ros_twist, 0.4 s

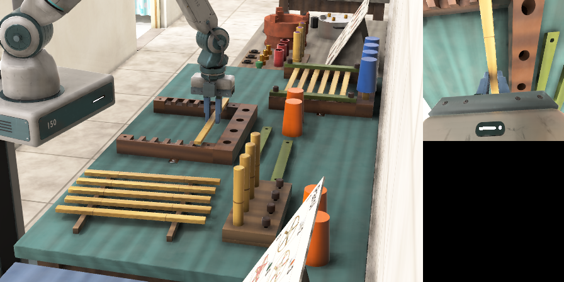R 450 271 834, 0 1 -100, 98 21 0, 17. Base. Camera 1252 -1343 1542, -41 82 -40, 89 45 0

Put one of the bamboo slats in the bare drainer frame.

twist: {linear: {x: -0.004, y: -0.003, z: -0.015}, angular: {x: 0.00, y: 0.00, z: 0.00}}
gripper: {position: 0.000}
cmd_vel: {linear: {x: 0.000, y: 0.000}, angular: {z: 0.000}}
